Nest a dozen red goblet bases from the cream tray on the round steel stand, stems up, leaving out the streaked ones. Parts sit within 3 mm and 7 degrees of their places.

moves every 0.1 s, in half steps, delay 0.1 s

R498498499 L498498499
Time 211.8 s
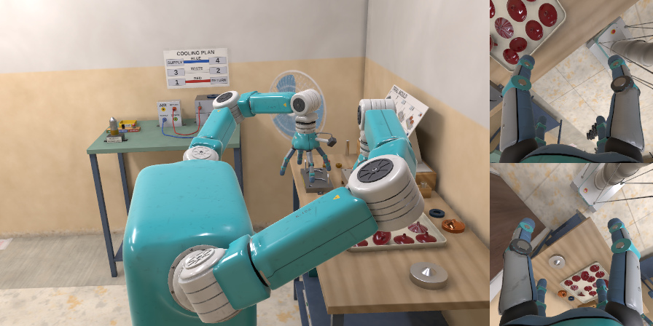C522 R564623477500600500485500599126t500427623i572500623m500572623r428500623e550580407 L539637568501600500514500401126t500573623i573500623m500427623r427500623e481597610

B495500500
B484500500
B474500500
B474500500
B485500501
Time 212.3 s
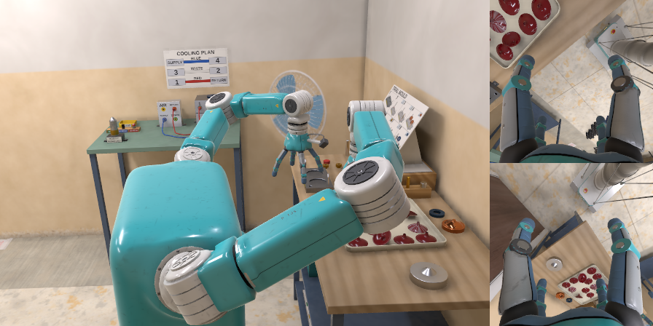C522 R556623476500600500485500599126t500427623i572500623m500572623r428500623e544580406 L531637567501600500514500401126t500573623i573500623m500427623r427500623e475597609

L508500501 B496500503
B499500510
B499500519
B500501526
R491494501 L491496501 B500502533
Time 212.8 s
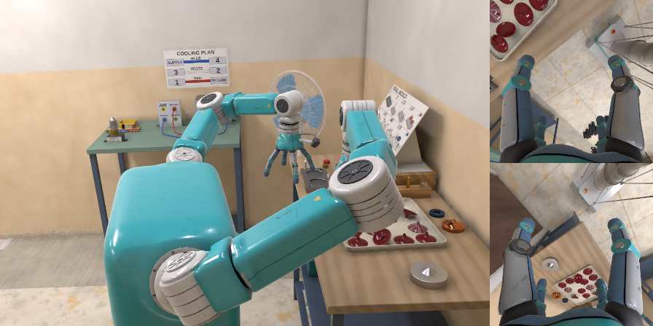C522 R553623478499600500482500598126t500427623i572500623m500572623r428500623e542581407 L525637569500600500518500402126t500573623i573500623m500427623r427500623e467597608

B500502542
R503500503 B501503551
L496496501 B501505555
B500507557
B500509562
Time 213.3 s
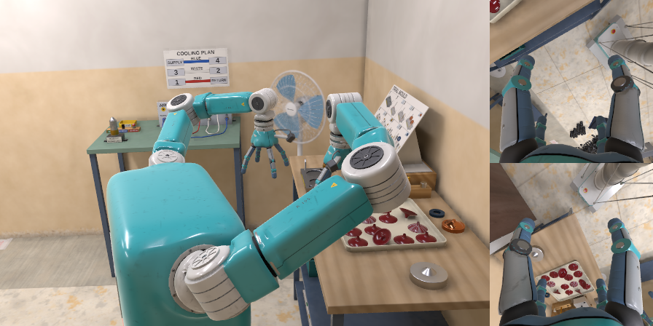C522 R549623497499600500463500593126t500427623i572500623m500572623r428500623e552580425 L504637580501600500536500407126t500573623i573500623m500427623r427500623e438597607

B500510570
B501513573
B502515576
R499498502 B503517578
L499498502 B503520576
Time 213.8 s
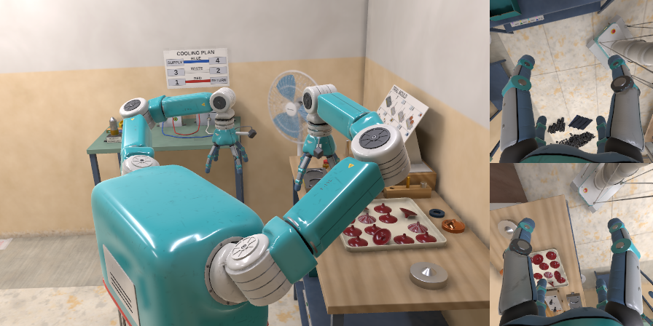C522 R537623521499600500438500578126t500427623i572500623m500572623r428500623e561580454 L470637587500600501562500421126t500573623i573500623m500427623r427500623e399597595

B504522574
B503525573
B503527568
B502530568
B502532567
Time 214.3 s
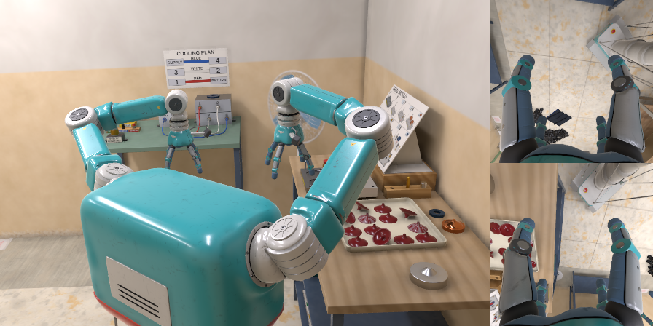C522 R519623544499600500417500555126t500427623i572500623m500572623r428500623e562580487 L434637586500600501583500444126t500573623i573500623m500427623r427500623e365597571

B502535560
B502537555
B501539546
B500542538
B500544536
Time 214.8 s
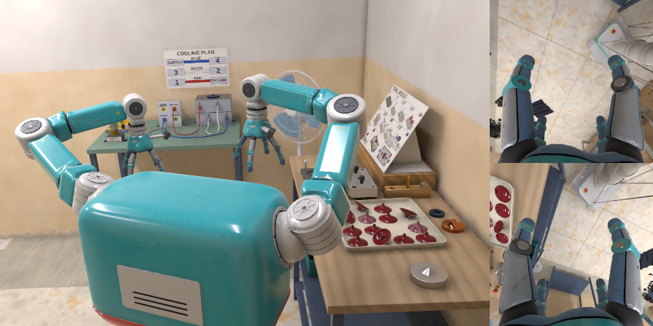C522 R501623558500600500406500534126t500427623i572500623m500572623r428500623e557580510 L409637579500600501594500465126t500573623i573500623m500427623r427500623e346597550

L500498500 B499546533
B499548522
B498549519
B498550511
L502498501 B497552505
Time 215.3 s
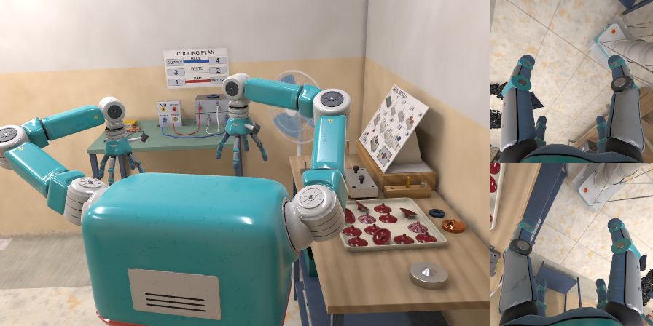C522 R489623565500600500402500520126t500427623i572500623m500572623r428500623e550580528 L395637572500600501598500479126t500573623i573500623m500427623r427500623e336597532

B497552502
hold
hold
hold
R501496496
